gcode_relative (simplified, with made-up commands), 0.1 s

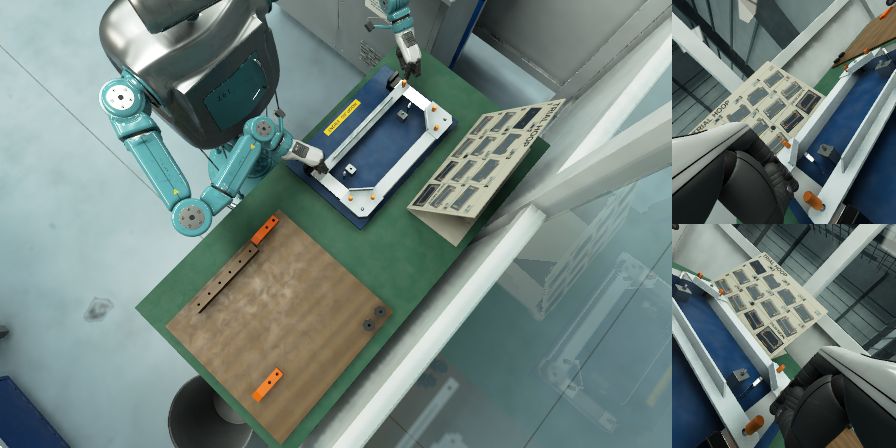R 441 9 107, 28 10 -96, 90 32 30, 0, tips 21 44 80, 18 46 124, 6 44 75. L 442 418 106, 28 -10 -96, -90 33 -29, 0, tips 21 -44 80, 18 -45 123, 6 -43 75. Base. Camera 757 -278 1201, -15 17 -97, 75 66 0

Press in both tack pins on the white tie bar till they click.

T1 G91 G1 X-0.8 Y0.2 Z-0.3
T2 G91 G1 X-0.6 Y-0.1 Z-0.3
